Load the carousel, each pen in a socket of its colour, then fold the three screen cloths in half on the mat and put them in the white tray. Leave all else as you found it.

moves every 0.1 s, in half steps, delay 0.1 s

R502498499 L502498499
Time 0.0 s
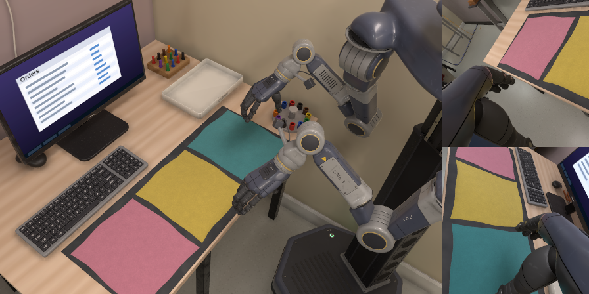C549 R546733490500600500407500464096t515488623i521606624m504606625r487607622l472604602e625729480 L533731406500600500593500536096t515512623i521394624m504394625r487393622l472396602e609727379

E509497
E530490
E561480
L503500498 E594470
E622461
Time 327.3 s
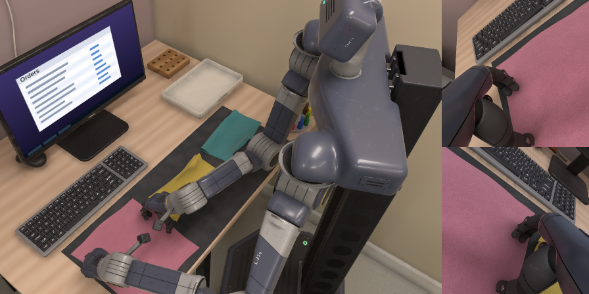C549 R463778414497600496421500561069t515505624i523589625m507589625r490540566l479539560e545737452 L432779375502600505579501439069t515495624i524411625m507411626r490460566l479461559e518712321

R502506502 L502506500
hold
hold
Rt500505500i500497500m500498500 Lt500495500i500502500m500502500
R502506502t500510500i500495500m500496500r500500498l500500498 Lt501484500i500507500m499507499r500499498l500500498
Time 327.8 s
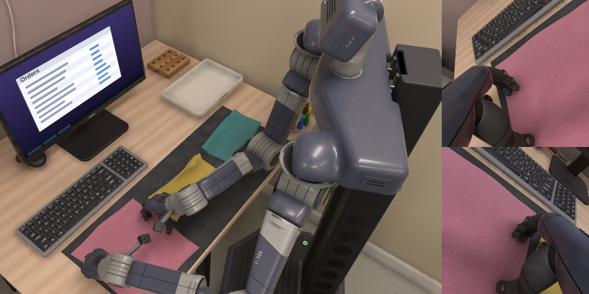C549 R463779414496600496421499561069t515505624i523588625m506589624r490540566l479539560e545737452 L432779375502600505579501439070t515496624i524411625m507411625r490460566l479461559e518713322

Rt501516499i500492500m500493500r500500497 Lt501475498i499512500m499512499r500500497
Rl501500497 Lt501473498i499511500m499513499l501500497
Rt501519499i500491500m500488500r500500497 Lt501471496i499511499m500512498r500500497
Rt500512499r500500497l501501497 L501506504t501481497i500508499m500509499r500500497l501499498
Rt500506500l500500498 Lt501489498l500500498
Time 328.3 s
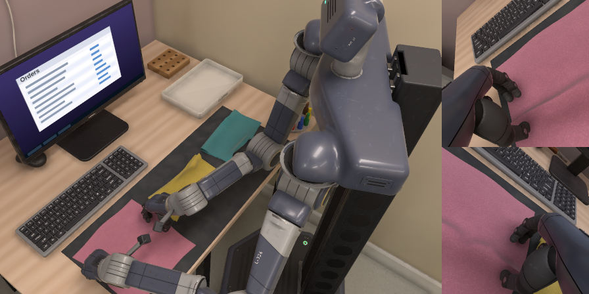C549 R463779414496600497421499561042t516524623i523577625m507585625r491540562l479539556e545737452 L432779374502600504579501439028t516470622i523426625m506427623r490460562l479460556e518713322

Rt500498500i500501500m500493500r499500500l501500500 Lt500503501i501501500m500500501r499500500l501500500
Rt499491501i500504500m500496500r500500502l500500502 Lt499514503i501495501m500493502r500500502l500500502
Rt499488501i500506500m500498501l500500504 Lt499519503i501491501m500490502r500500504l500500503
Rt499489501r500500502 Lt499519502i501491501m500490502r500499503l500500503
Rt500490500m499497500r500500502 Lt499520501m500491501r500500502
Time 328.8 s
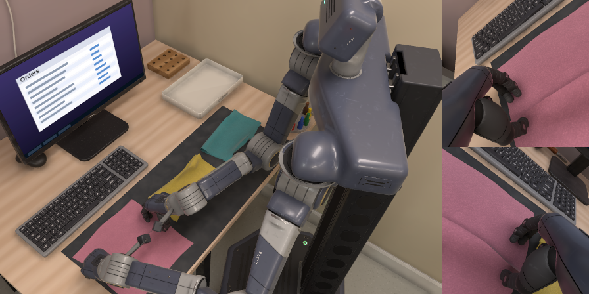C549 R463779414496600497421499561051t515517624i523581625m507584625r490540563l479539558e545737452 L431779375502600505579502439040t515476624i524420626m506422625r490460564l479460558e518713322

Rt500492500m499496500r500500502l500500501 Lt499519501m501493501r500500502
Rt500493500m499495500r500500502 Lt500518500m501494501l500501501
Lt500517500m501495501
Rm500494500 Lm500496500
Rt500505500i500498500m500497500 Lt500512499
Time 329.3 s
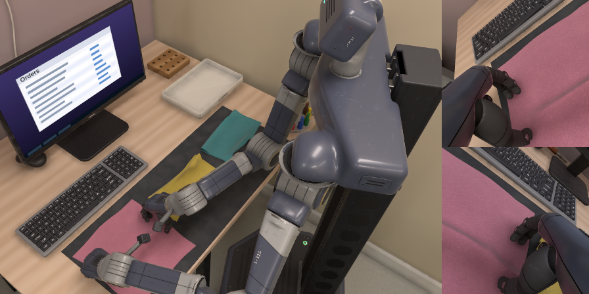C549 R463779414496600497421499561059t515509624i523581625m506584625r490540565l479539559e545737452 L431779375502600505579501439057t515490624i524418626m507418625r490460566l479461559e518713322

Rt501514499i500494500m500494499r500501498l500500498 Lt500499500i500502500m499501500
Rt501522498i500491500m500491499r500500497 Lt500488499i499506499m500506499r500499498l500499498
Rt501521497i499491499m500489499l501500497 Lt501478498i499510499m499510499r500500497l501500497
Rt501513498i500494499r500500497 Lt502472496i499512499m500514498
Rt500504500m500493500 Lt502474496i499510499m500512498r500500497l501499497
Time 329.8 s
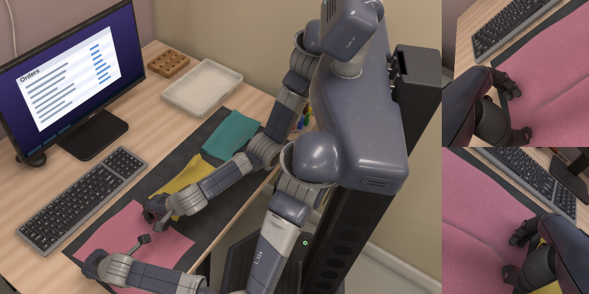C549 R463779414496600496421499561032t516529622i523572625m506579624r491540563l479539557e545737452 L432779374502600504579501439044t515483624i523426625m506423624r490460564l479461557e518713322

Rt499496501i500501500m500495500r500500499 Lt501484497i500507499m500508499r500500497l501499498
Rt499490502i500505501m500498501r500500502l500500502 Lt500498500i500505499m500505500l500500498
Rt499486502i500507501m500501501l500500503 Lt499505502i500503500m500502501r500500497l500500498
Rt499487501i501506501 Lt499507502l500500498
Rt500488501r500500502l500500502 Lt499507502i500501501m500501501r500499498l500499498
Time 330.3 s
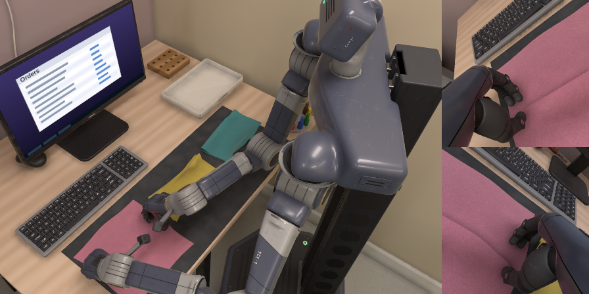C549 R463779414496600496421499561041t515521624i523577625m507578625r491540564l479539558e545737452 L431779375502600505579502439018t516466622i523434624m506432624r490460559l479460554e518713322

Rt500489500m500501501 Lt499505502i501500501l500499499
Rt500491500r499500502 Lt499504502i501499501m500501501r499499500l500500501
Rt500498501i500497500m500498501 Lr499499501
Rt500511500i499496500m500497500l500500499 Lt500506501i500497500m500498501r500500502
Rt501524497i499491499m499492499r500501498l500500497 Lt499510501i500494500m500495501r500500504l501502503
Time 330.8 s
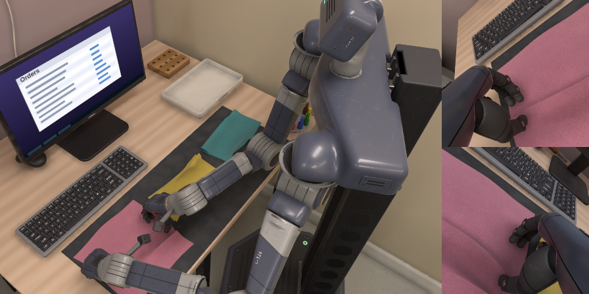C549 R463779414496600496421499561049t515513625i524576625m507578625r490540566l479539559e545737452 L431779375501600505579502439021t516469623i524433625m506432625r490459560l479460554e518713322

Rt502533492i499488497m499487496r500500497 Lt499513501i500492500m500493501r500500504l500501506
Ri499489498m499486497 Lt499512501i500493500m500492501r500500504
Rt501510498i500494499m500491499r500500497l501501498 Lt500513501m500492501
Rt499496503i500498501m500497501r500500497l501501498 Lt500513501m500492501r500500502
Rt499491505l501501498 Lt500514501m500493501r500501501
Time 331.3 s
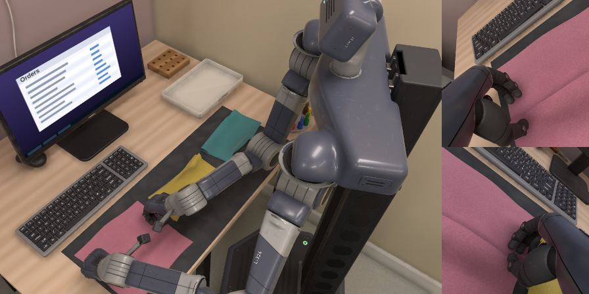C549 R463779414497600496421500561008t517542620i523565624m506565623r490540561l479540555e545737452 L431779375502600505579502439036t515477623i524425625m506427625r490459565l478461560e518713322

Rt499492503m500500501r500500498l500500498 Lt500506501i500503500m500499501r500501501
Rt499492502i500501500m500502501r500501500l501500500 L504506499t500494500m500503500l501500499
Rt499487502i501504500m500505501r500500503l500500502 Lt501483498i499508499m500508499r500500497l501500497
Rt499484503i501507501m500507502r500500504l500499502 Lt502473493i499511498m500513497
Rt499484503r500500504l501498503
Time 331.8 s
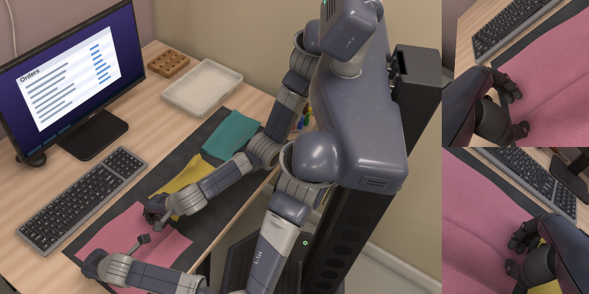C549 R463779414497600496421500561020t516533622i524569625m506568624r490540563l479540556e545737452 L432779374502600505579501439021t516468623i523432624m506431624r490460563l479461557e518713322

Rt499484502m501506502r500500502l500498503 Lt501488497r500500497l501500497
Rt500483502i500502500m501506502r500500502 Lt500503502i500501500m500503500
Rt500483502m501506502 Lt499508504i500499501m500499502r500500497
Rt500484502i500502500m500506502l500501501 Lt499508503i501499501r500500497l500500498
Rt501488501i500501500m500506502 Lt499517504i501494502m500492503r500500502l500500502
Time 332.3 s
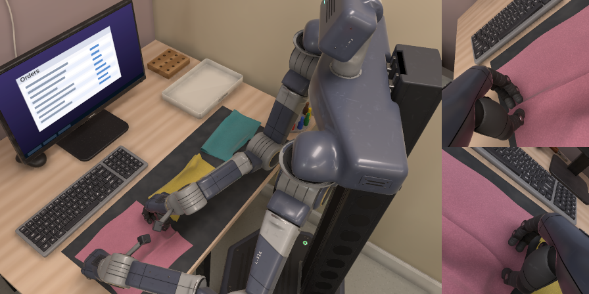C549 R463779414497600496421500561037t515520624i524573625m506571625r490540566l478538559e545737452 L432779375502600505579502439010t516462622i523436624m506437623r490460560l479461554e518713322

Ri500499500m500506501 Lt499517503i501490502m500488503
Rt501493500i500499500 Lt499518502i501489501m500487502
Rm500507501 Lt499517502i501490501m500488502r500500502l500500502
Rt500503500i500499500m500500501 Lt499515501m500490501r500500502
R500500500t501512498i499496499m500496499r500501498l501500498 L500500500500500500500t499514501r500500502l500500502
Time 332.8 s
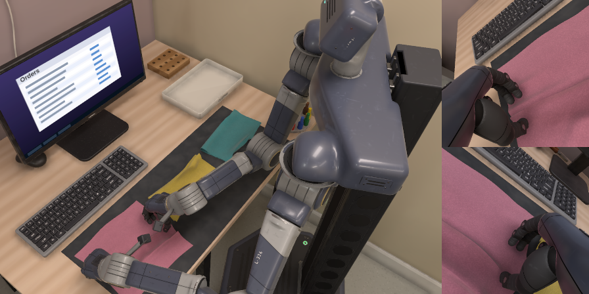C549 R463779414497600496421500561040t515517624i524572625m506572625r490540566l478539559e545737452 L432779375502600505579502439035t515475623i524424626m506426625r490460563l479461557e518713322

Rt501519497i499493499m500492499r500500497 L502500500t500513501m500494501r500500502l500500502
Rt501519496i499493499m500491498l501500497 Lt500510501i500502499m500497501
Rt501513497i500494499m500492498r500500497 Lt500507501i499504499m500500501r500500502
R504498501t501508498i500494499m500493499r500500497l501500498 Lm500501501
Rt499485503i501507501m500508502r500500502l500500503 Lt500503501i500503500m500502501
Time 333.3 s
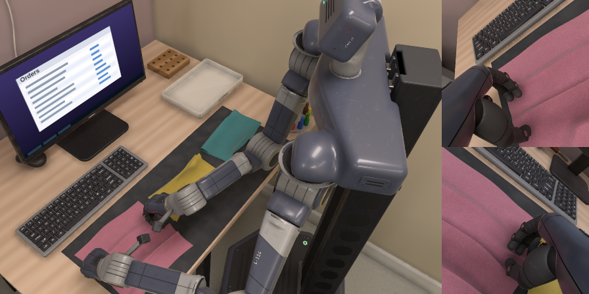C549 R463779414497600496421500561008t516539620i523563624m506562623r490540562l479539556e545737452 L431779375502600505579502439045t515484625i524426625m506422626r490460566l479461559e518713322

Rt499482504i501510502m500511503r500500502 Lm500503500
Rm500510502 Lt500500501m500504500
Rt499492501m500505501r500500502 Lt500499500m500505499
Ri500501500m500504501 Lt500498500
R500500502t500499500m500504501 Lt500498499m500503499
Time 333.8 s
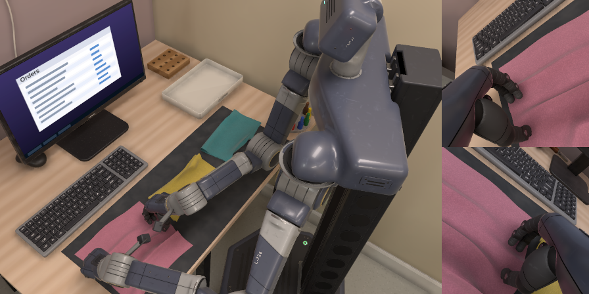C549 R463779414497600496421500561035t515521624i524572626m506571625r490540565l479539559e545737452 L431779375502600505579502439041t515483625i524428625m506427626r490460566l479461559e518713322

R500496502 Lt500497499
R500488502m500504501 Lt500496499m500500499
R504482499t500495500i500505500m500507500 Lm500499500
R509484496t500499500i500501500m500501500 Lt500495500
R513490493t500492500i500508500m500506500 Lt500494500
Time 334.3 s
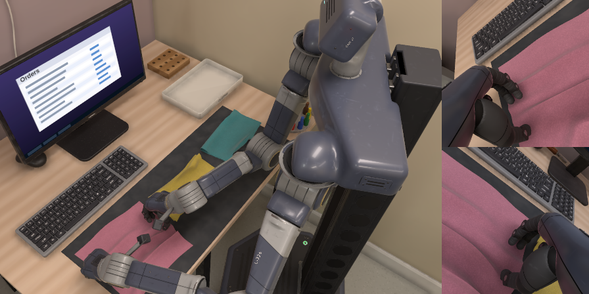C549 R464776414497600496421500561042t515519624i524575626m506577626r490540565l479539559e544737452 L432779374502600505579501439040t515483624i524428625m506428625r490460566l479461559e518713322

R511494494
R507502496t500494500 Lt500493499
R504510499
R502514500 Lt500492499
R502512500
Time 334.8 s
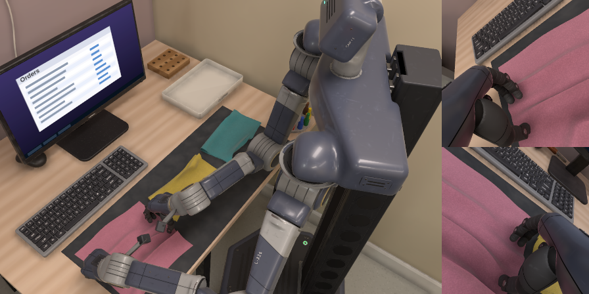C549 R465777412497600496421500561054t515512624i524581626m506581626r490540565l479539559e545737452 L432779374502600505579501439038t515480624i524428625m506427625r490460566l479461559e518713322

R502510502
R500510502
R500508502 Lt500494499
Rm500501500
Lt501495500m500501500
R502504502m500502500
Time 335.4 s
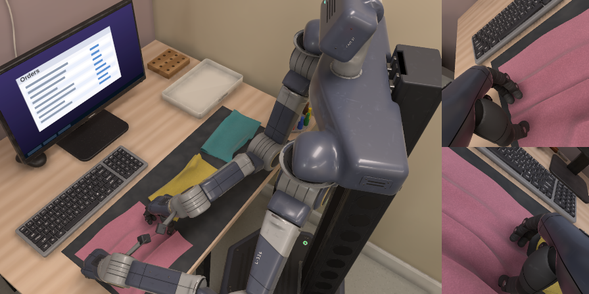C549 R465779412497600496421499561054t515512624i524581626m506581625r490540565l479539559e545737452 L432779374502600505579501439034t515477624i524428625m506428625r490460566l479461559e518713322

R502504502498500500500 Lt501497500
Rm501502501
hold
L502504502500500500500t501503500i500496500m500495500
L502508502t501504500
Rm501503502 L502510502500500498500t501505500m500496500
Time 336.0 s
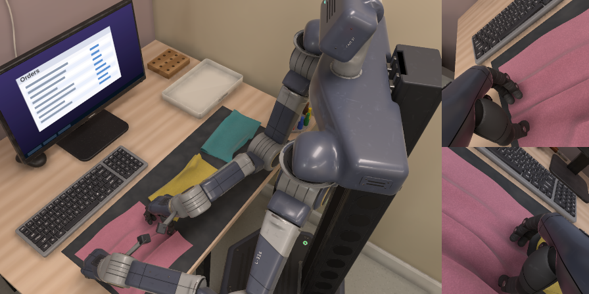C549 R465779412496600496421499561054t515512624i524581626m506581625r490540565l479539559e546738452 L432779374502600505579501439036t515477624i524426625m506426625r490460566l479461559e518713322

Rt500501501i500499500m500502502 Lt500501500i500501500m500500501
Rt500505500i500495500m500496501 Lt500497500i500505500m500504500
Rm500495500
Ri500495500m500495500 Li500505500m500504500
Rt500504500i500494500m500495500 Li500505500m500505500
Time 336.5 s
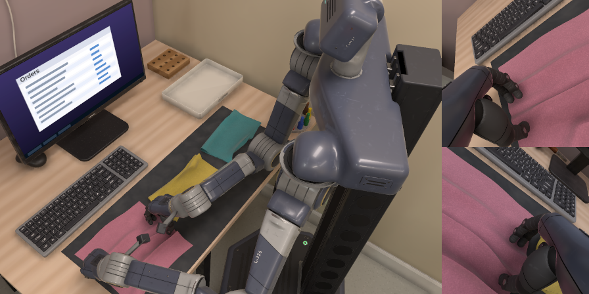C549 R465779412496600496421499561048t515516624i524577626m506580625r490540565l479539559e545737452 L431779375502600505579501439036t515478624i524429625m506426625r490460566l479461559e518713322

Rt500504500i500494500m500499500 Lt500496500i500505500
Rt500504500i500494500 Lt500501500i500505500m500500501
Rt500504500i500494500 Li500505500
Rt500504500i500494500m500499500 Li500505500
Rt500505500i500494500m501500500 Li500505500
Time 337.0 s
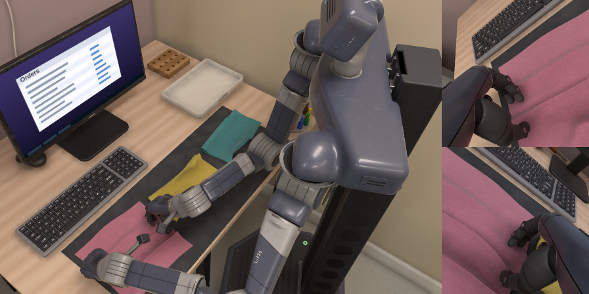C549 R465779412496600496421499561041t515518625i524568626m506580625r490540565l479539559e545737452 L431779375502600505579501439032t515479624i524436625m506427625r490460566l479461559e518713322

Rt500505500i500494500 Li500505500
Rt500506500i500494500 Li500505500
Ri500494500 Li500505500
Rt500507499i500494499 Li500506500
Rt500502499i500494499m499500500 Li500506500
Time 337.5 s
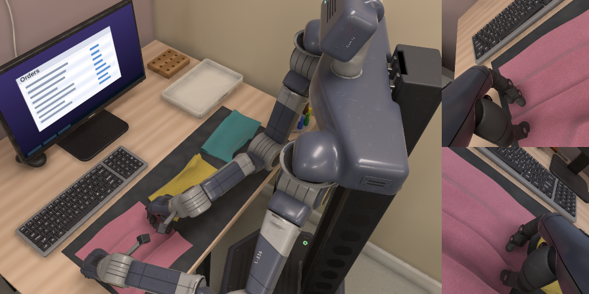C549 R465779412496600495421500561035t515520625i524559626m507581625r490540565l479539559e546737452 L431779375502600505579501439028t515478624i524444626m506427625r490460566l479461559e518713322

Ri500494499 Li499506500
Ri500496500 Li499506499
Ri499496500 Lt500498500i499502499m500501500
Ri499496500 Lt501487498i498506497m500507498r500499498l500500499
Ri500496500 Lt502476494i497509495m500512496r500500497l500500497
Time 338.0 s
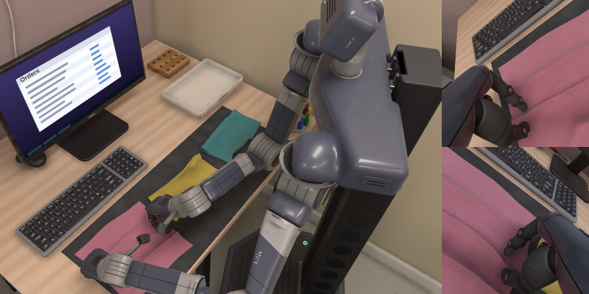C549 R465779412496600496421500561030t515522624i524552625m506581625r490540565l479539559e545738452 L431779375502600505579501439024t515479624i523451625m506427625r490460566l479461559e518713322

Ri500496500 Lt503471491i497511494m499515495l501500497
Rt501506499i499498499m500498500 Lt503473492i498508497r500500497
Rt502517497i497494497m500492499r500501498l500500498 Lt502477492i498508497m500506499r500500497l501499498
Rt503527492i497491495m500486497r500500497 Li497509496l500500498
Rt502525492i498492496m500485497l501500497 Lt503476491i497510495m500504500r500500497l500500498
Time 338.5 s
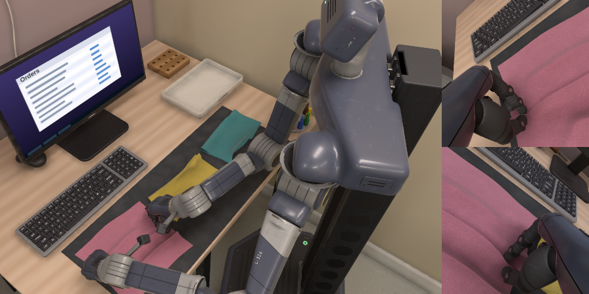C549 R465779412496600496421499561020t515527623i522544623m506580625r490540565l479539559e546738452 L432779374503600504579500439004t515468623i522456623m505442620r491460562l479461556e518713322

Rt502524492i497491496m500488498r500500497 Lt503476491m500504499l500500498
Rt502524491i497490495m500494499r500500497l501501497 Lt503475491r499500497l500499498
Rt503525491m500495500 Lm500503500l500499498
Rt503524491i495490495m500496500r499500497l500500498 Lt503475491r500499498l500499498
Rt504522492m500496500l500500498 Lm500502500
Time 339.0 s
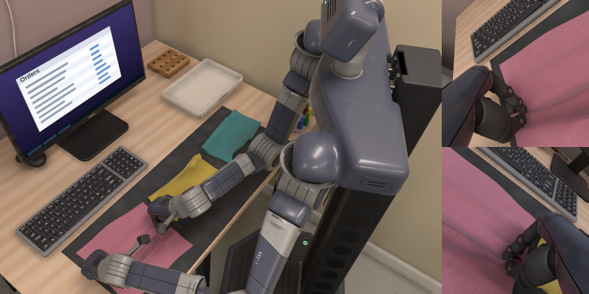C549 R466779412496600496421500561003t514536622i525545624m506564622r491540560l479540555e546738452 L432779374503600504579500439000t515466623i522455624m506447620r490460558l479460553e518713322

Rt504522492m499495499r500501497l500500498 Lt503475490r500499499l500499499
Ri495486493r500501498l500501498 Lr499499499
Rt505522491m500495498 Lt503475490m500501500
Rr500501499l500501499 Lr500499499
Ri494486494m500496499l500501499 Lr500498499
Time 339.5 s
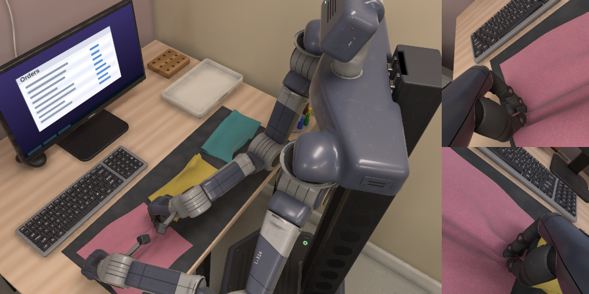C549 R465779412496600496421500561000t514540622i526547625m506561622r490541557l479541552e546738452 L432779374503600504579500439000t515465623i523454624m506449620r490459557l478459551e518713322

Rt504521491i493487494r500501499 Lm500501500
Rr499501499
Ri495485493m500496498
Rr499501499
R500500502t505521491 L501504504
R502498502r500501500 L501502504
R502492502 L502496502i496513494
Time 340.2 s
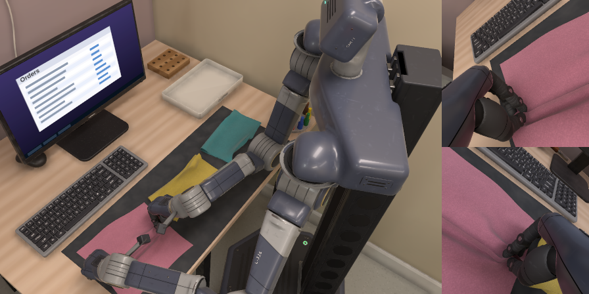C549 R465779412496600496421500561000t513540622i525548625m506560622r490542556l478542551e545738452 L432779374503600504579500439000t515464623i523454624m506450620r490457556l478459551e518713322

R502486502 L504490501
R502480502 L504484499
R504480501 L506478499t504478491m500502499
R504480499 L506478499
R504480501 L506480499
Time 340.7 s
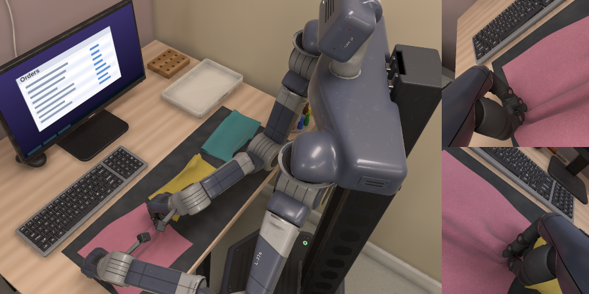C549 R465776412496600496421500561000t513540622i525548625m506560622r490543556l478542551e545737452 L432777374503600505579500439000t514462622i523453625m506449621r490457556l478459551e519712321

R502480502 L505480497
R502480500 L505478497498500500500t504478490
R506478499500500498500 L505476497498500498500
R509474496497500495500 L509474496497500496500e496478489
R511472496494500493500 L513472495495500495500
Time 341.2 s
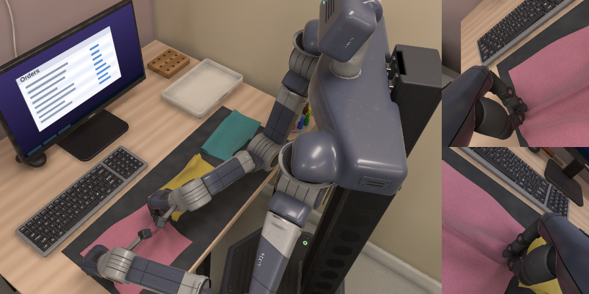C549 R466770412498600495421501561000t513540622i525548625m506560622r490543556l478542551e544736451 L434770373504600504579499439000t514461623i523453625m506448621r490457556l478459551e519708318

R513470493492500491500 L515470493492500491500
R514470491492500491500 L516468491492500489500
R516468491494498489500 L516468491492500489500
R516468491492498489500t505521491 L516468491492500489500
R516468491492500489500 L517466492491500487500
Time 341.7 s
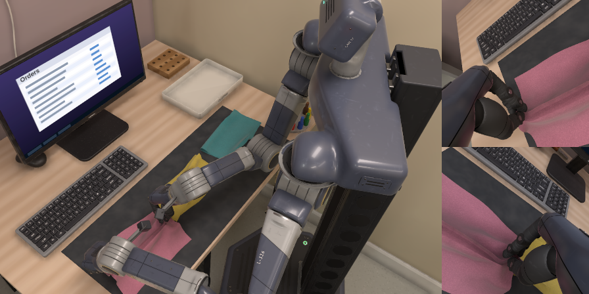C549 R470762409506599488421512560000t513541622i525548625m506560622r490543556l478542551e543735448 L438762370512599497579488440000t514461622i523453625m506448621r490457556l478459551e517701315

R516468491492500489500 L519466492491500487500
R516466491492500489500m500495498 L518468490492500489500
R516468491492500489500 L518468490492500489500e489466494
R516468491492500489500 L518466490492500489500
R517470492492500489500 L516468491492500489500
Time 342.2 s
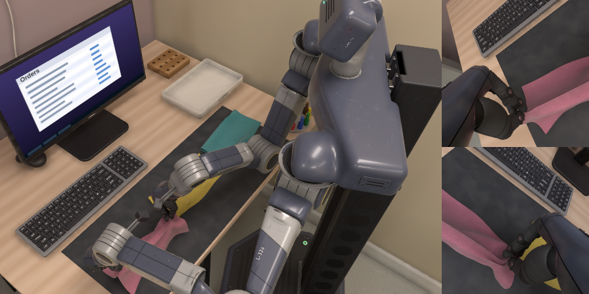C549 R474753405516597480423525559000t512542622i525548625m506561622r490543556l478542551e541731445 L443753367522597489577475441000t514461622i523452625m506448621r490457556l478459551e515692313

R515470493494500489500 L516470491492500489500
R513474493494500491500 L513474493494500491500
R509482496495500495500 L509482496494500493500
R506490499497500496500 L506488499
L504494501
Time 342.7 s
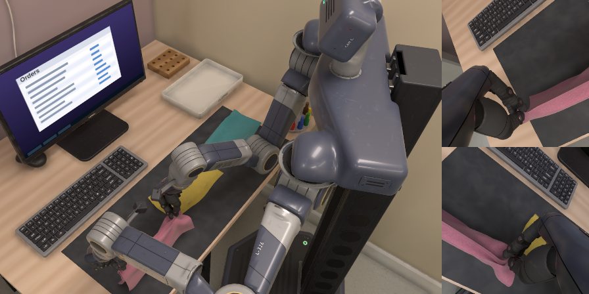C549 R477747403523594475425534557000t512542622i525548625m506561622r490543556l478542551e539729442 L446747365530594483575466443000t514461622i523452625m506448621r490457556l478459551e513687313

R502498502
hold
hold
hold
hold
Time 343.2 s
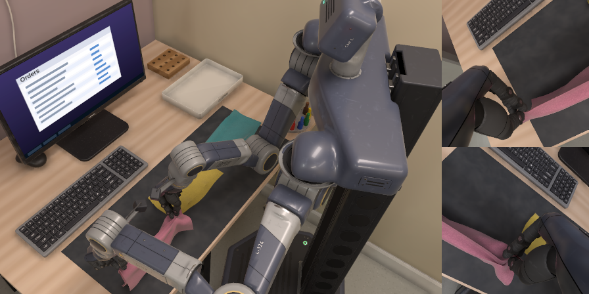C549 R478746403524594475426534557000t512542622i525548625m506561622r490543556l478542551e539729442 L446747365530594483575466443000t514461622i523452625m506448621r490457556l478459551e513687313

hold
hold
hold
hold
hold
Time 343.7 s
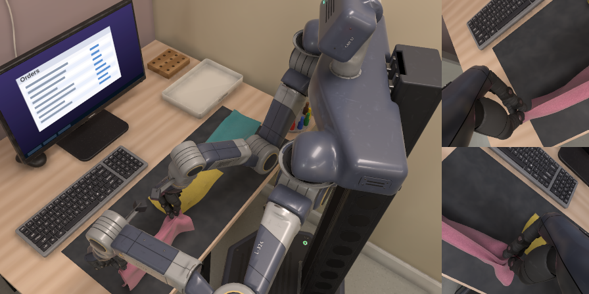C549 R478746403524594475426534557000t512542622i525548625m506561622r490543556l478542551e539729442 L446747365530594483575466443000t514461622i523452625m506448621r490457556l478459551e513687313

hold
hold
hold
hold
hold
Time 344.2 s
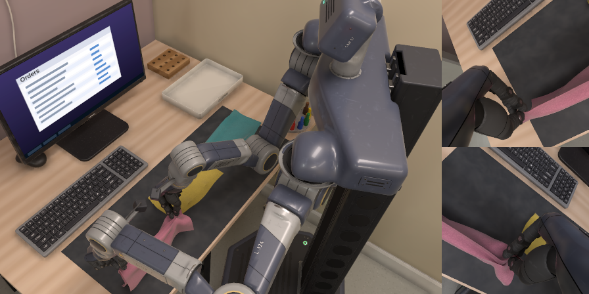C549 R478746403524594475426534557000t512542622i525548625m506561622r490543556l478542551e539729442 L446747365530594483575466443000t514461622i523452625m506448621r490457556l478459551e513687313

hold
hold
hold
R499500504 L498500502
R495502507 L495502505
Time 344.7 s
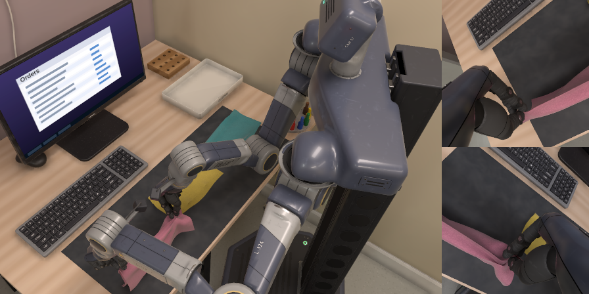C549 R478746403524594475426534557000t512542622i525548625m506561622r490543556l478542551e539729442 L446747365530594483575466443000t514461622i523452625m506448621r490457556l478459551e513687313

R488506513 L490506510
R485510515 L485510515
R481510518 L483512518
R481510518 L483512516
R481512518 L483512516
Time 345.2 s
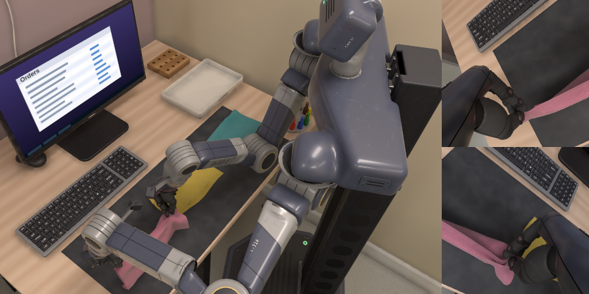C549 R474748406524594475426534557000t512542622i525548625m506561622r490543556l478542551e537729444 L443749367530594483575465443000t514461622i523452625m506448621r490457556l478459551e509689316

R481512518 L481512516e477500517
R481512518 L481512518
R481512518 L481512518
R481512518 L483512516
R481512518 L481512516
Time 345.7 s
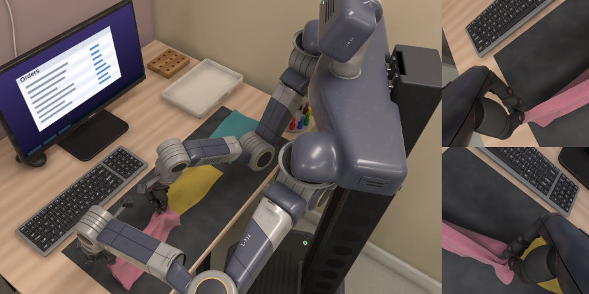C549 R467752411524594475426534557000t512542622i525548625m506561622r490543556l478542551e535729446 L436754372531594483575465443000t514461622i523452625m506448621r490457556l478459551e502690321

R481512518 L481512516
R481512518 L481512516
R481514518 L483512518
R483514516 L485514515
R485516515 L484516513
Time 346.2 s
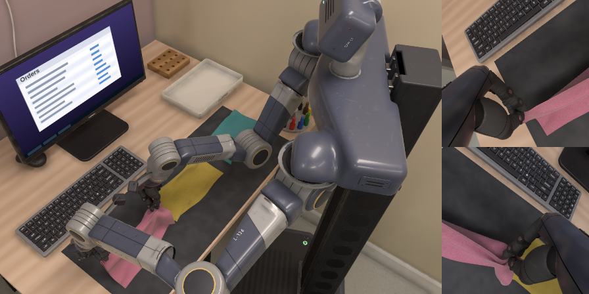C549 R462756415524594475426534557000t512542622i525548625m506561622r490543556l478542551e533729448 L431757376531594483575465443000t514461622i523452625m506448621r490457556l478459551e498692326

R485518515 L485518515
R484520513 L486518513
R486520513 L488520513
R486520513 L488520513
R489522515 L488520513e484502522
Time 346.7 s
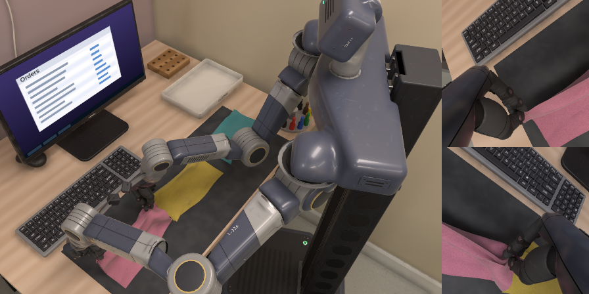C549 R457762419524594475426534557000t512542622i525548625m506561622r490543556l478542551e532729449 L427763380531594483575465443000t514461622i523452625m506448621r490457556l478459551e495694331

R489522515 L486520513
R486522513 L486520511
R486522513 L488522513
R486520513 L488520513
R488520513 L488520513
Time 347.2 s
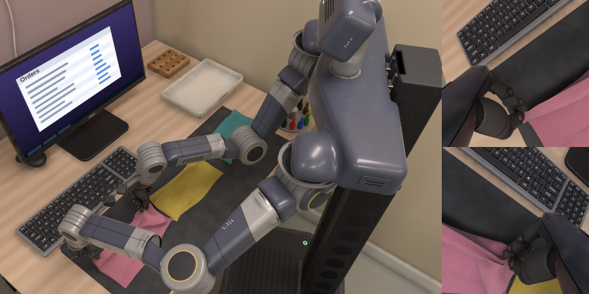C549 R453768422524594475426534557000t512542622i525548625m506561622r490543556l478542551e531729451 L423769383531594483575465443000t514461622i523452625m506448621r490457556l478459551e491696337

R487520515 L486520513
R485520515 L486518513
R485518515 L484516513
R485516515 L484514513
R485512515 L485512515
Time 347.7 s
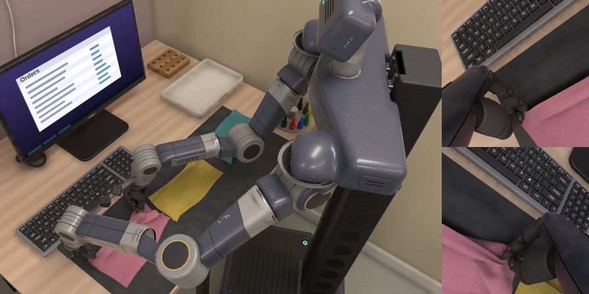C549 R448774425524594475426534557000t512542622i525548625m506561622r490543556l478542551e529728453 L418775386531594483575465443000t514461622i523452625m506448621r490457556l478459551e488699344

R490508512 L490508512
R493504507 L495504507
L498500502
hold
R502498502
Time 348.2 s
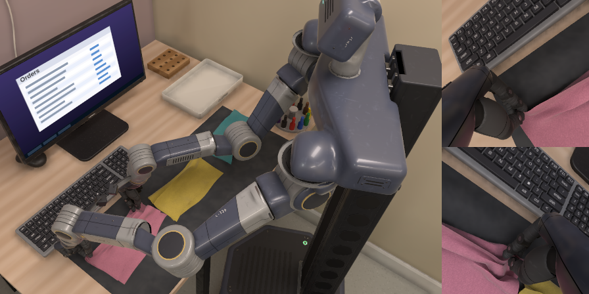C549 R445776428524594475426534557000t512542622i525548625m506561622r490543556l478542551e527727453 L415777388530594483575466443000t514461622i523452625m506448621r490457556l478459551e486700349

L502498502
R502500502500500502500
R501496504503500505500t505513495i496493497m500497500r500499502l500499501 L500496502503500504500t503485494i498507497m499500500r500501502l500500501
R499494504506500509500t503501500i499504500m500498502r500499504l501498505 L498494502506500509500t502496499i500497499m500496502r500501504l501503503
R499492504509500513500t503484503i500519501m500508503r500497507 L499490504511500514500t501512502i502481501m500484504r500503507l501502507
R497490505511500516500t504490503i500512501m500500502r500498507l501499507 L497488507513500516500t501506502i500492499m501492504r500502508
